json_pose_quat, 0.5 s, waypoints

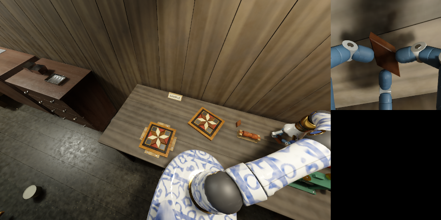R 511 -429 857, 0 -1 -100, 73 69 0, 30, tips 0 -25 132, 19 11 133, -19 10 132. Base. Camera 7 174 1582, 52 19 -83, 34 -94 0
{"arm": {"position": [0.511, -0.429, 0.857], "rotation": [0.003, 0.395, 0.918, -0.003], "gripper": 0.030, "thumb": [0.000, -0.025, 0.132], "index": [0.019, 0.011, 0.133], "middle": [-0.019, 0.010, 0.132]}, "base": [0.000, 0.000, 0.000]}

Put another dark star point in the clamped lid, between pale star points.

{"arm": {"position": [0.488, -0.304, 0.911], "rotation": [0.001, 0.347, 0.938, -0.006], "gripper": 0.026, "thumb": [0.000, -0.025, 0.131], "index": [0.017, 0.009, 0.132], "middle": [-0.017, 0.010, 0.131]}}
